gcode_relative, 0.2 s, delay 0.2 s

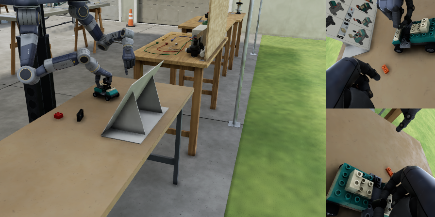R 429 -54 63, 8 -2 -100, 41 91 2, 3, tips 18 33 106, 18 59 108, 6 45 63, -10 43 56, -22 41 51. L 442 172 112, 0 0 -100, -54 84 0, 55, tips 15 1 124, 15 -94 126, 6 -43 74, -10 -40 66, -22 -39 59. Base. Camera 1378 -1465 684, -35 85 -40, 92 40 4

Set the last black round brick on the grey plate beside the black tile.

T1 G91 G1 X-1.6 Y0.3 Z-3.3 A0.0 B0.0 C0.0 S0.0
T2 G91 G1 X0.0 Y0.0 Z0.0 A0.0 B0.0 C0.0 S54.3
